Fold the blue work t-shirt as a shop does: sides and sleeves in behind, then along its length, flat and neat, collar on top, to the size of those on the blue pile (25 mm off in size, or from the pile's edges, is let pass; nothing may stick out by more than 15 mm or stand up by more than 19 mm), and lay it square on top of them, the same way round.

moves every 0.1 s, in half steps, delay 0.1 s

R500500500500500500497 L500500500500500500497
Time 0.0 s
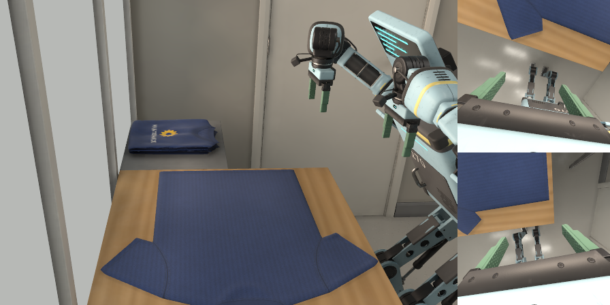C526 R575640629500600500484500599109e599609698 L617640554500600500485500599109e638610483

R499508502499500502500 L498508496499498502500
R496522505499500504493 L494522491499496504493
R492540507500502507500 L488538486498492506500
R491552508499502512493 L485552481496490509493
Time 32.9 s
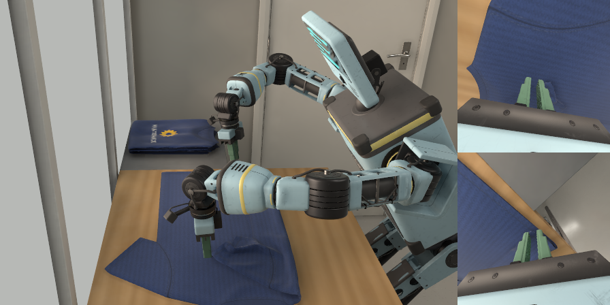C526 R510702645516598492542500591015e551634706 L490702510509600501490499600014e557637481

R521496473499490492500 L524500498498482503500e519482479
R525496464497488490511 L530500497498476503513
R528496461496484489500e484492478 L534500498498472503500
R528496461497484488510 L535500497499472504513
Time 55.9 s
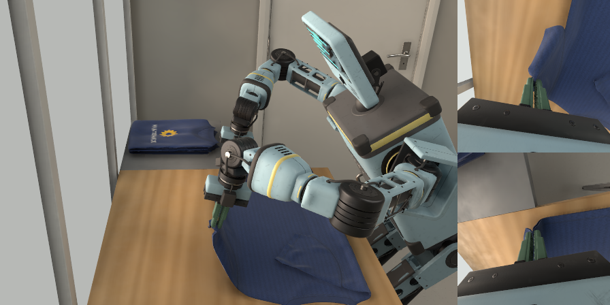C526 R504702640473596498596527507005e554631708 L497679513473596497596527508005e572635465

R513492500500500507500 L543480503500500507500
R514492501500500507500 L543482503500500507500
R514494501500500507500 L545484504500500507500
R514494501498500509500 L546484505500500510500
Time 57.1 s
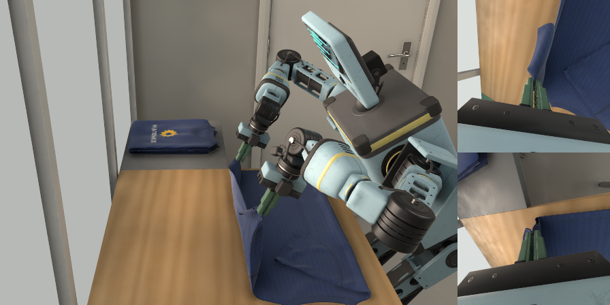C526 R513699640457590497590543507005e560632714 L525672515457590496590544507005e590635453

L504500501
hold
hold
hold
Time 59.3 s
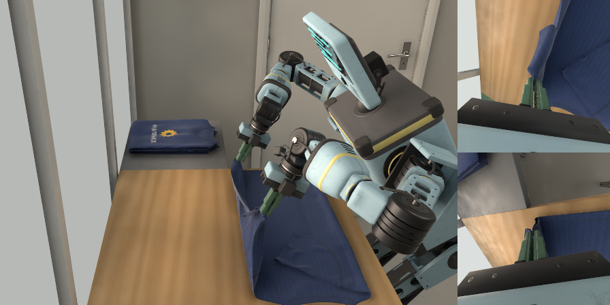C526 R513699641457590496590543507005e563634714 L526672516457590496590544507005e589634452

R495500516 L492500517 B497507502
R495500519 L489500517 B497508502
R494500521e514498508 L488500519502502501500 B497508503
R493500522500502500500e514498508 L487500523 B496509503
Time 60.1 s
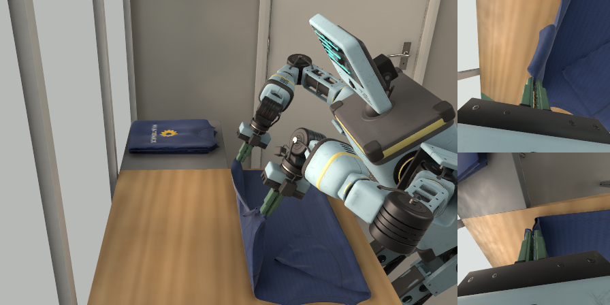C526 R513699641457590496590543507005e572636710 L526672516456590496589544507005e586632450

R491500528502502501500 L485500529500502500500 B495512504
R491500531 L484500531 B495512504
R490500533500502500500 L484500531500502500500 B495513504
R490498533 L483500532 B494513504
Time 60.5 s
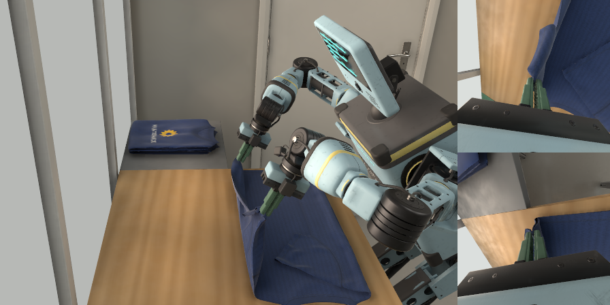C526 R513699641457590497590544507005e577638708 L526672516456590496589544507005e584630449

R489500534500502500500 L482500534500502500500 B494514504
R489500534 L482500534 B494514504
R489500537500502500500 L480500535500502500500 B494515505
R489500537 L480500535 B494515505
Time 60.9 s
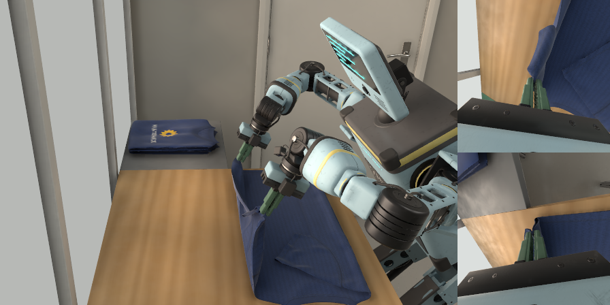C526 R513699641457590497590543507005e584641704 L526672516456590496590544507005e583629448

R489500537500502500500 L481498538502502501500 B494515505
R489500537 L481498538e476492532 B494515505
R488500539500504500500 L480500540500502500500e476488535 B493516505
R488500539 L479500537500504500500 B493516504
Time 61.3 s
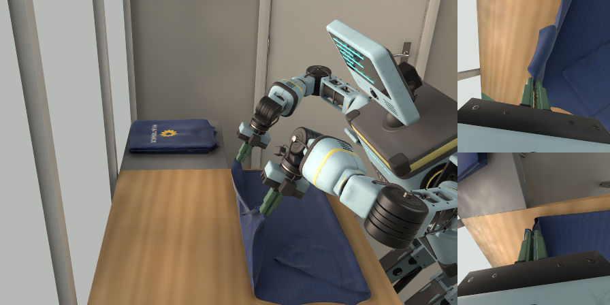C526 R513699641457590496590543506005e590643699 L526672516456590496590544508005e583627448

R488498539502502501500 L480500535 B493515504
R488500539 L481500538 B494515505
R487502540500502500500 L480500540500502500500 B494516505
R488500539 L479500537 B493516505
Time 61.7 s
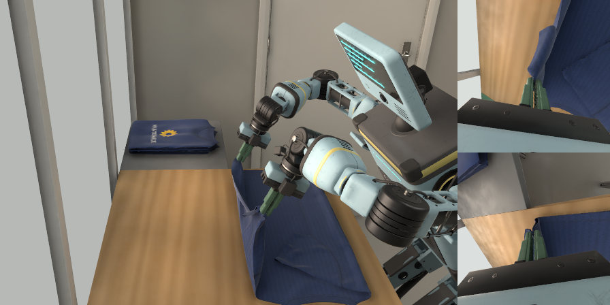C526 R513699641457590497590543507005e595645693 L526672516456590496590544507005e583627448

R489498537500502500500 L479500537500502500500 B493516505
R491500538 L481498538 B494515505
R488502539500502500500 L480500540499502502500 B494515505
R486502537 L479502537 B493515505
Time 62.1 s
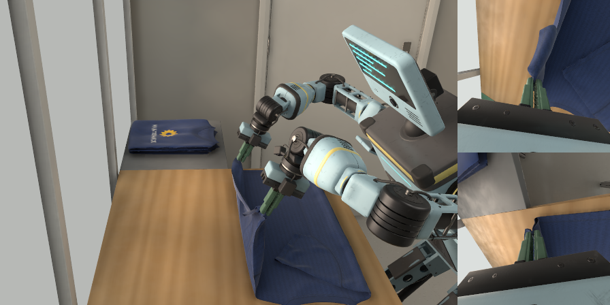C526 R513699641457590497590543507005e600647687 L526672516456590496590544507005e584627449

R489500537502502501500 L480500535502502501500e485494536 B493515504
R490498536502504501500 L483498535502504501500 B494515504
R489498537 L482498534 B494514504
R489500534500502500500 L480502533 B494514504
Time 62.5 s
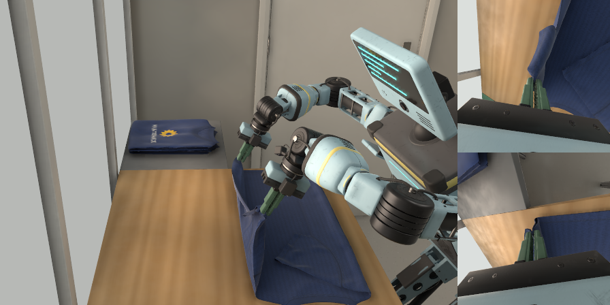C526 R514699641457590497590543507005e604648681 L526672516456590496589544507005e586627449

R490502533 L483500535500502500500 B495513504
R490500533 L484498533 B495513504
R490500533500502500500 L483500529 B495512504
R491500531 L484500528500502500500 B495512504
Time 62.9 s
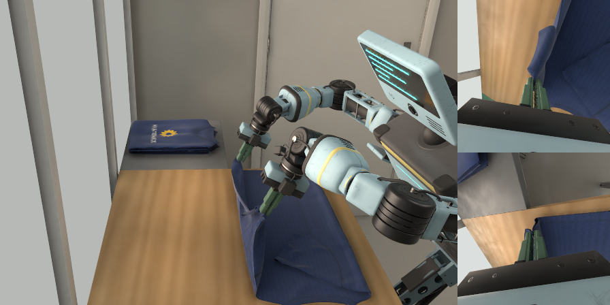C526 R514699641457590497590543506005e607649676 L525672516456590496589544507005e587627451

R492500527500502500500 L487500527 B495512504
R492500527 L487500527 B495511504
R492500527 L486500525 B496510503
R492500524500502500500 L489500524500502500500 B496510503
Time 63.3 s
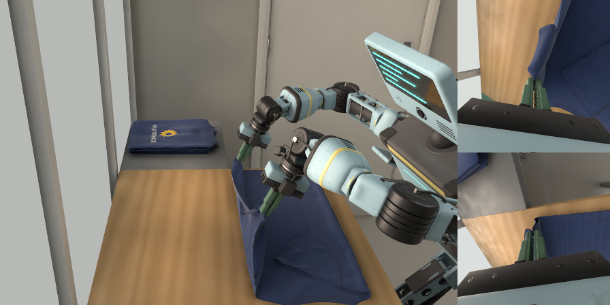C526 R514699641457590497590543507005e609649671 L526672516456590496589544507005e589628452

R493502522 L487500523 B496509503
R494498518 L488500519 B496508502
R495500519 L490500520e499494522 B497508502
R494500518 L492500517500502500500 B497507502
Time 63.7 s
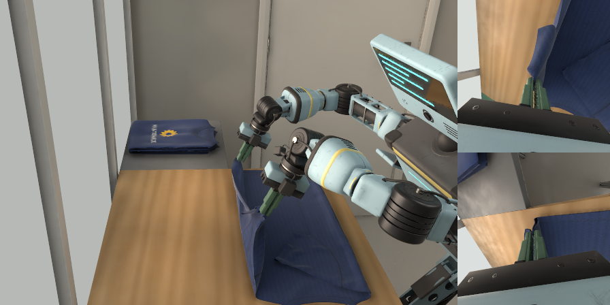C526 R514699641457590497590543507005e611649667 L526672516456590496590544507005e591628453

R493500515500502500500 L492498514 B498506502
R496500512 L493500512 B498505502
R496500512 L494500511 B498504501
R497500510 L496500509 B498504501
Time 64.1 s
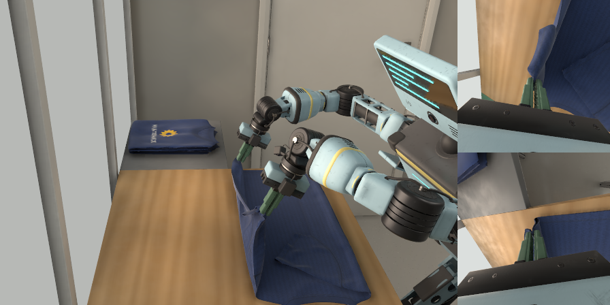C526 R514699641457590497590543506005e612649665 L526672516457590496590544507005e593628454

R500500507 L496500509 B499503501
R499500504 B499502501
L498500503
hold
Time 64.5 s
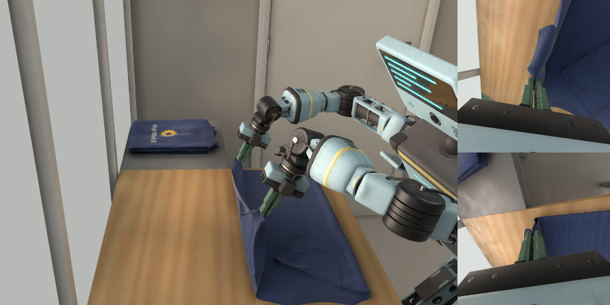C526 R514699641457590497590543507005e612649664 L526672516456590496590544507005e593628455

R500500503
R499500502
hold
hold
hold
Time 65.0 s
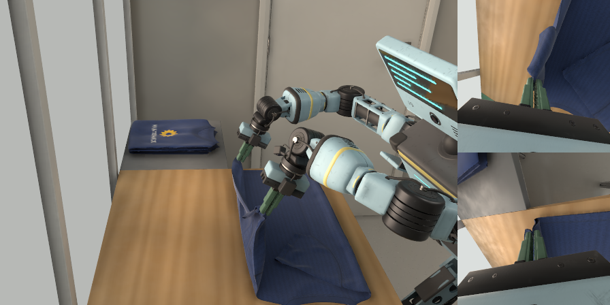C526 R514699641457590497590543507005e612649664 L526672516456590496590544507005e593628455

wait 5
R503500500500500503500 L507502500500500503500
R506500499499500504500 L517504501499500504500
R507500500500500507500 L527504501500500507500
R507502500500500510500 L534506501500500510500
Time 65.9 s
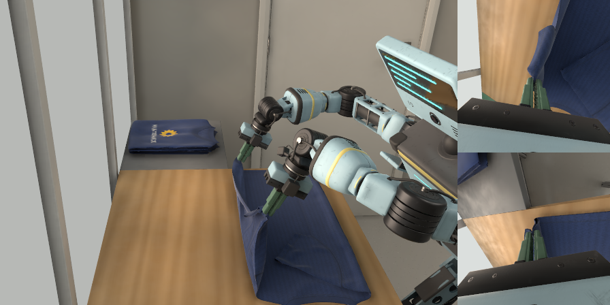C526 R515699641454589497589546507005e614650665 L529673517453588496588547507005e594628452

R510504500499500512500 L537510501500500510500
R511504499499500512500 L539514502500500510500
R511504499499500512500 L539516502499500512500
R510504500499498512500 L537516501499500512500
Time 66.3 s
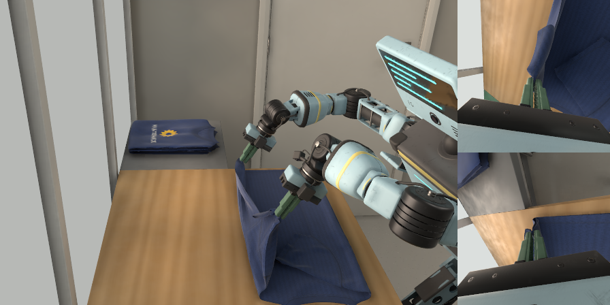C526 R517700641446584496584554506005e620653667 L538676517446584496584554507005e595627447

R512504501499498512500 L539516502500500510500e505492486
R513504500499500512500 L539518502500500510500
R513504500500500510500 L536520502498500509500
R510504500500500510500 L536524502498500509500
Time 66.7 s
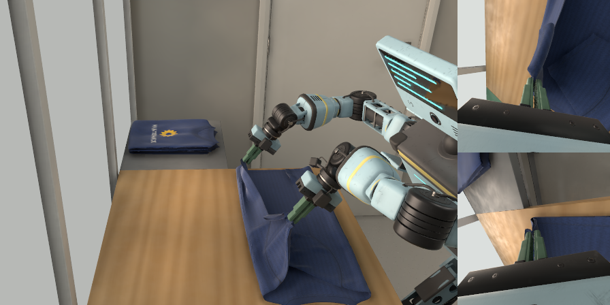C526 R520701641440580495579561506005e626655668 L546680518439579495579561506005e596627445

R508504499500500510500 L536526502500500507500
R510506500498500509500 L534526501500500507500
R510506500498500509500 L533528503500500507500
R512506501500500507500 L532530504498500509495
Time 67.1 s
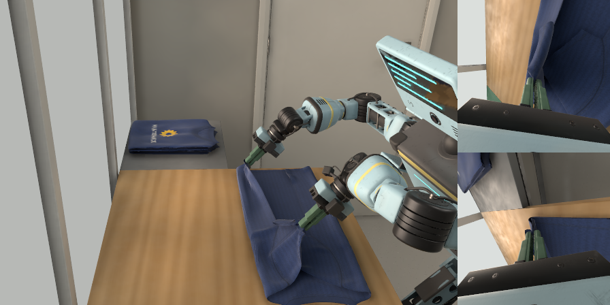C526 R522702642434575495575566506005e631657669 L554686518435575495575566506005e595629445

R510506500498500509500 L530530503498500509500
R509508502500500510500 L529532502500500510500e495510514
R507508500500500507500 L527534501500500507500e495510514
R507508500499500504500 L526534502499500504500e493516515
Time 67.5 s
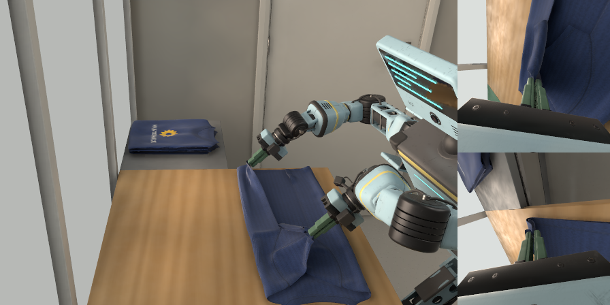C526 R524704642430571494570571506005e636659669 L560693519430571494571571506003e594631448

R508510499499500504500e516512499 L524536501499500504500e495516514
R508510499499500504500 L522536501501500506500
R509510502499500504500 L519536502499500504500
R506510502499500504500 L514534501499500504500
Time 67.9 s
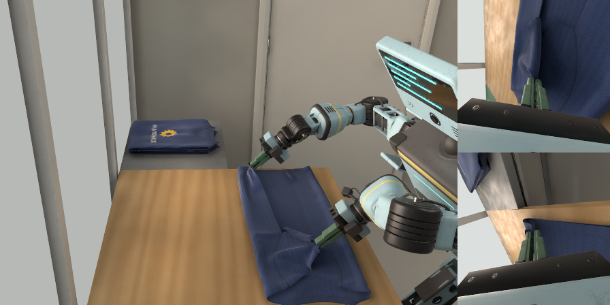C526 R525706642427568494568573505005e639661669 L565701519427568494568573505003e592635451

R503508500500500503500 L512528501
R503506500500500503500 L507520500500500503500
L503510500
L503504500
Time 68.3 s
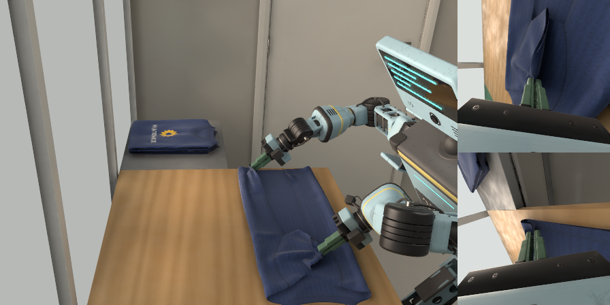C526 R526707642426567494567574505005e640661669 L567705519426567494567574506003e591639453

hold
L500500500
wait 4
R502502501 L501502498
R504504501 L503504500
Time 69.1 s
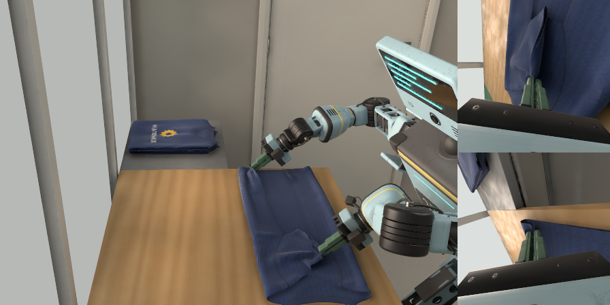C526 R526707642426567494567574505005e640661669 L567706519426567494567574505003e591639453

R504506501 L504506501
R504504501 L504506501
R504504501 L504506501
R504504501 L504506501
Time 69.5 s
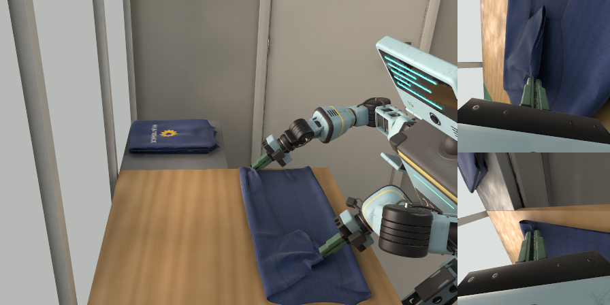C526 R527708642426567494567574505005e641662669 L568707519426567494567574505003e591640454

R504504501 L506506499
R504504501 L504506498
hold
hold
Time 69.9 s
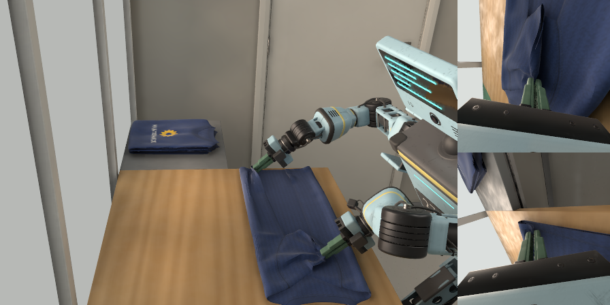C526 R528709642426567494567574505005e642662669 L569708519426567494567574505003e591641454

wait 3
R499496502501500498512 L499496502500500500514
R497492500501500498519 L500494503500502500521
R498492499 L500494500
R500494500 L500494500500500500500
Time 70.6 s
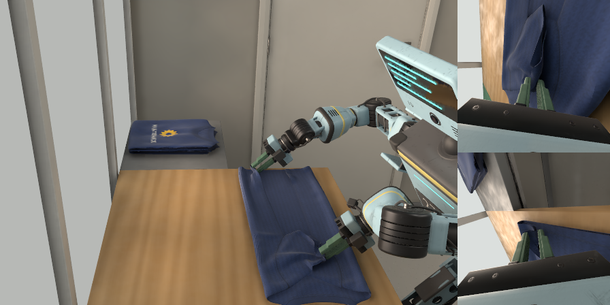C526 R528708642426567494567574506024e641661669 L569707519426567495567574505024e591640453

R507496500501500496500 L504494501501500496500
R514496501500500493500 L512494501500500493500
R519496502500500493500 L520496500500500490500
R524496501502500491500 L523496500500500490500
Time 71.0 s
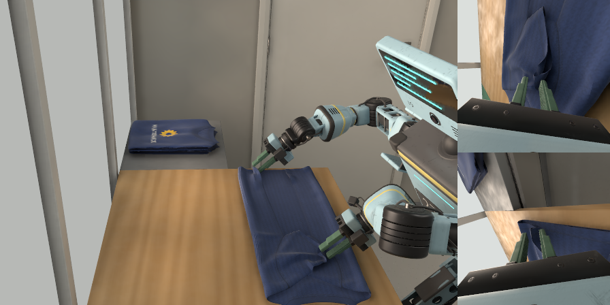C526 R530707643429570494570572506024e643661669 L570706519428570495569572505024e591639453

R526494502500500490500 L523494500500500490500
R524494501500500490500e511506499 L520494500500500490500
R517492498503500487500e500504500 L514490501503498487500
R511488496503496482500 L510488497505496484500
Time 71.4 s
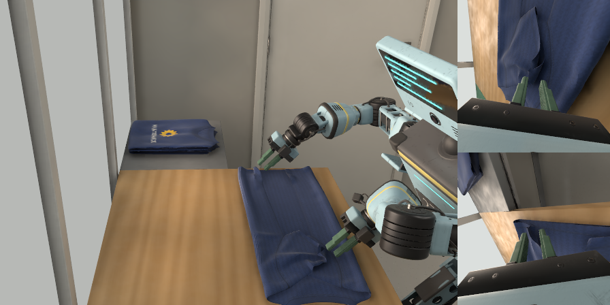C526 R535706643434575495575566506024e644662669 L575705520434575495575566506024e592639451

R509482492505494481500 L507484498505494481500
R509478489505496481500 L507480498505494481500
R508474486505496481500 L505476496503496482500
R507470485505496481500 L505474494503496482500
